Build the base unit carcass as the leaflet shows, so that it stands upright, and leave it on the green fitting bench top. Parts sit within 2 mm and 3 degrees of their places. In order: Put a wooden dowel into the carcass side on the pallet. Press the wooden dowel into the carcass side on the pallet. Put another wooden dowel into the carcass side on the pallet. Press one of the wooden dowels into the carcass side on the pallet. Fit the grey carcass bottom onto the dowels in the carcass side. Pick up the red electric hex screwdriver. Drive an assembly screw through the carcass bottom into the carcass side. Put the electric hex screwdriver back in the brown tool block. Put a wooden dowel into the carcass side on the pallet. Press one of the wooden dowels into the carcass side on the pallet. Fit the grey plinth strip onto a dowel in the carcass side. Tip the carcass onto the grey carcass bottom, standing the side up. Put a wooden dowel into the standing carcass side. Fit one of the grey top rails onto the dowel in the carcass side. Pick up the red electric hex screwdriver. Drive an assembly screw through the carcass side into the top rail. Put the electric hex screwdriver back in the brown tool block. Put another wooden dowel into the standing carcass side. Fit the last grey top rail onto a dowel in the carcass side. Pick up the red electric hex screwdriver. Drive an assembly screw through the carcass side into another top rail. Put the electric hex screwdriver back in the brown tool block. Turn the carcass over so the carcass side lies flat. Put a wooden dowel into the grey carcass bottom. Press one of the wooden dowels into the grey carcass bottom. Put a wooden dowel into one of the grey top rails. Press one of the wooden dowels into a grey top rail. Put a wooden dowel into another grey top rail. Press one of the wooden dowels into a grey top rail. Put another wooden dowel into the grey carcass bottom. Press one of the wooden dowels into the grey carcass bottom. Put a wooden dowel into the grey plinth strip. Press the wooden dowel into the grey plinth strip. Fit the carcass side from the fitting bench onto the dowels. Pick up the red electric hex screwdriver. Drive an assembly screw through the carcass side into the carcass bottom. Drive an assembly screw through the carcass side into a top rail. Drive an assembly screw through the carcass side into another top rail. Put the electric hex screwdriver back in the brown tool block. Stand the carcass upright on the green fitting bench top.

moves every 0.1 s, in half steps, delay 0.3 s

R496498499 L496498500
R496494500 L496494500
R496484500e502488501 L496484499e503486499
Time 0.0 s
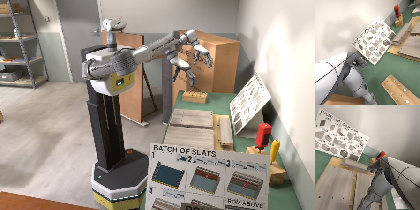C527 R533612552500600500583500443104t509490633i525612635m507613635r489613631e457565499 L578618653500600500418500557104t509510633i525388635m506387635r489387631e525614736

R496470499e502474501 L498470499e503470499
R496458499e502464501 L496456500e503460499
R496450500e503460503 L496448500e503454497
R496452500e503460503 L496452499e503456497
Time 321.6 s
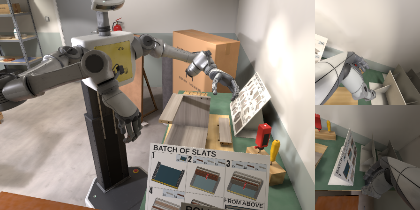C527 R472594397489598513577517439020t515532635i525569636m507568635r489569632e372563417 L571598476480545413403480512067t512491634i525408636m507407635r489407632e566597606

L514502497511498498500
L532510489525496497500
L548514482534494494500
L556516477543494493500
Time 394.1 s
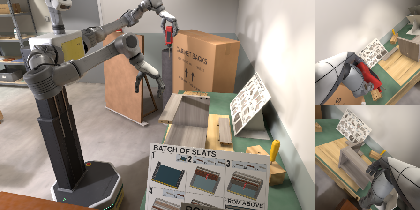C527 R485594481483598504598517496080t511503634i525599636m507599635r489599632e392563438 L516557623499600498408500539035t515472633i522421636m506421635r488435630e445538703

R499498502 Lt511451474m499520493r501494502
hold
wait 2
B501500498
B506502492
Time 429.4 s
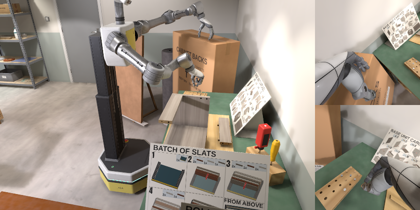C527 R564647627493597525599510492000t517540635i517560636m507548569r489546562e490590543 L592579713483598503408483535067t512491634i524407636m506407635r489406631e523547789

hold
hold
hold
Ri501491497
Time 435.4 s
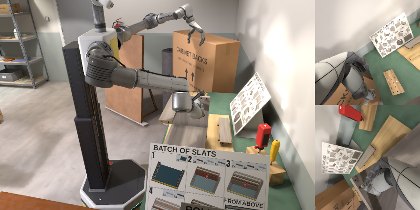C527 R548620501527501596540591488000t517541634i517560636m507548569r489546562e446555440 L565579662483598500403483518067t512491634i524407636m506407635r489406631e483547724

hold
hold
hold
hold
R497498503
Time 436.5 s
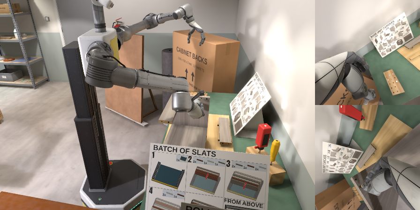C527 R548620501528501596540591488000t517541634i517560636m507548569r489546562e446555440 L565579662483598500403483518067t512491634i524407636m506407635r489406631e483547724

R498496506496504500500
R499496504496504500500
R499498504497502501500
R499498504
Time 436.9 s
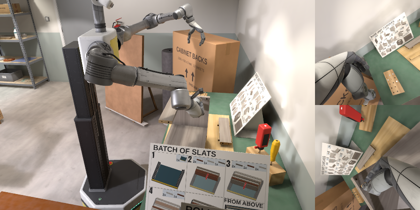C527 R548619502530504595540590484000t517541634i517560636m507548569r489546562e445553440 L565579662483598500403483518067t512491634i524407636m506407635r489406631e483547724

R499498504
R499498504
R498498506
R498498506
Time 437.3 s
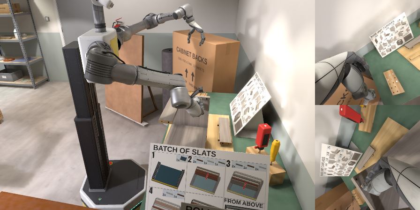C527 R549619502531505595539590482000t517541634i517560636m507548569r489546562e445552440 L565579662483598500403483518067t512491634i524407636m506407635r489406631e483547724

R498498506
R498498506
R499498504
R499498504
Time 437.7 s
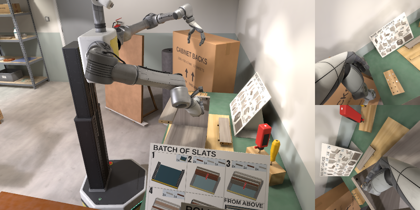C527 R549619503531505595539590482000t517541634i517560636m507548569r489546562e446552440 L565579662483598500403483518067t512491634i524407636m506407635r489406631e483547724

hold
hold
R500498504
R500498506
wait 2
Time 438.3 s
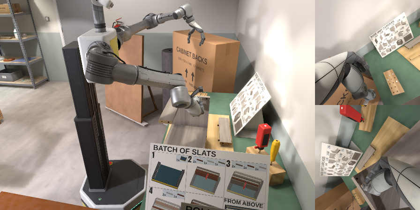C527 R549619504531505595539590482000t517540634i517560636m507548569r489546562e446552440 L565579662483598500403483518067t512491634i524407636m506407635r489406631e483547724

R500498504
hold
hold
R499498502
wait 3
Rt501508498i501494498
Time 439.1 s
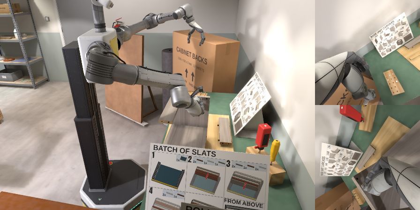C527 R549619504531505595539590482000t517540634i517560636m507548569r489546562e446552440 L565579662483598500403483518067t512491634i524407636m506407635r489406631e483547724

R499498504t500503499i500497499
Rt500499500i500501500
hold
Ri500501500
Rt500499500i500501500
Rt500498500i500503500
Rt499494500i499507500m500500502r500499502
Rt499495500i499506500r500499505
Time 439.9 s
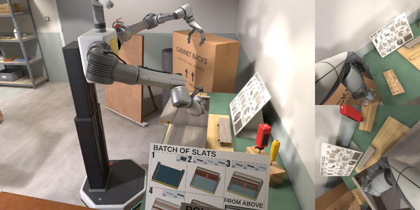C527 R549619504531505595539590483000t516538635i517561636m507548569r489546562e446552440 L565579662483598500403483518067t512491634i524407636m506407635r489406631e483547724

Rt500498500m500497505r500498507
Ri500501500m500499504r500499506
Rr500499504
Rm500500502
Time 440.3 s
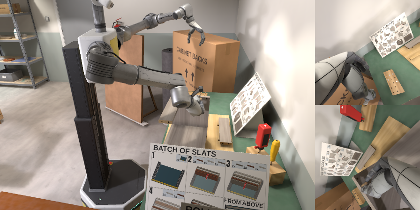C527 R549619504531505595539590482008t516533635i517567636m507548572r489544566e446552440 L565579662483598500403483518067t512491634i524407636m506407635r489406631e483547724

Rm500500502r500500502
Rm500500502r500500501
Rm500500502
Rm500500502
Rm500500502
R495498492m500500502
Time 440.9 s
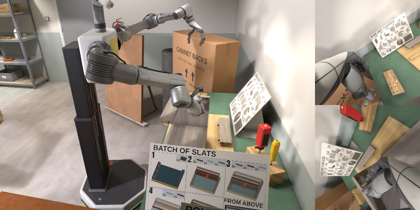C527 R549619504531505595539590482007t516534635i517567636m507547577r489543571e446552440 L565579662483598500403483518067t512491634i524407636m506407635r489406631e483547724

R491498479m500500502
R490498477
R492498482
R495496490
R497498497
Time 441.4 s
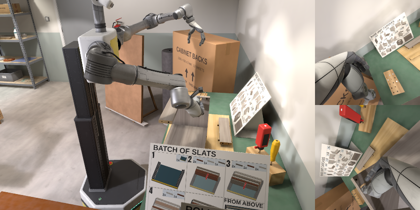C527 R548619501531505595539590482007t516534635i517567636m507547580r489543571e445552440 L565579662483598500403483518067t512491634i524407636m506407635r489406631e483547724

hold
hold
hold
Rt500497501i500504501m499500503
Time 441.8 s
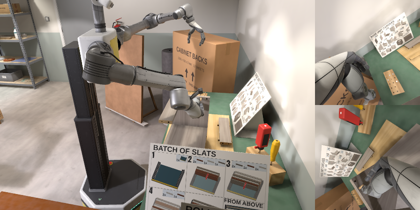C527 R548619499531505595539590482007t516534635i517567636m507547580r489543571e444552440 L565579662483598500403483518067t512491634i524407636m506407635r489406631e483547724

Rt497486502i500518502m499501516r500499510
Rt495470501i504533501m498520541r499508537
Rt494462498i504536499m499554550r498536556
Rt495469497i506528497m500558537r499565547
Ri505514497m502546513r501561523
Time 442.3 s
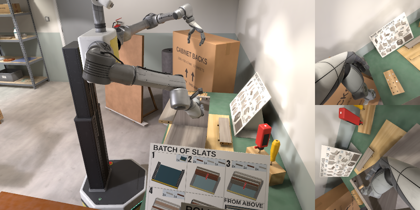C527 R548619499531505595539590482030t513521637i517585638m506548599r489542585e444552440 L565579662483598500403483518067t512491634i524407636m506407635r489406631e483547724

Rm501521501r501530504
Rr501513498
R497496501
R499488502493494497500
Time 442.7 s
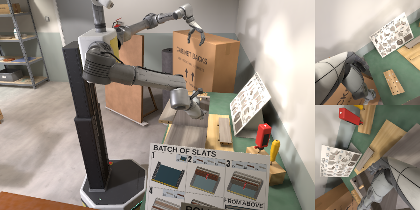C527 R548619499531505595539590482103t509490633i524610636m506610636r489608633e444552440 L565579662483598500403483518067t512491634i524407636m506407635r489406631e483547724

R503476503484484492500r500502500
R506466507476476489500
R509458510471470487500
R512458513468468483500
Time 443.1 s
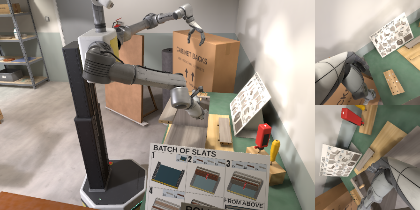C527 R548617499526510596543588480104t509490633i524609636m506612636r489613631e444551440 L565579662483598500403483518067t512491634i524407636m506407635r489406631e483547724

R512462513468468483500
R514466514468468483500
R515470517468468483500
R514476518469468486500
